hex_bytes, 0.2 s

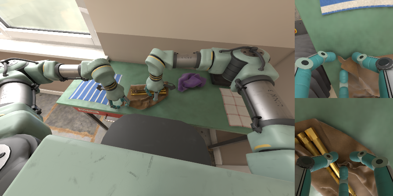R 40 478 337, 0 100 0, -80 0 -60, 26, tips 0 -21 146, 18 11 146, -19 10 146. L -145 488 288, 12 99 -2, -18 5 98, 36, tips 0 26 147, 23 -13 147, -22 -13 146. Base. Head 10 56. Camera 1247, 0 83 56, 100 0 0

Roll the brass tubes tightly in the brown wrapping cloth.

7FE80D81B800800800D02800800800800800800800800800800800800800800800BF1800800800800800800800800800800800800800800
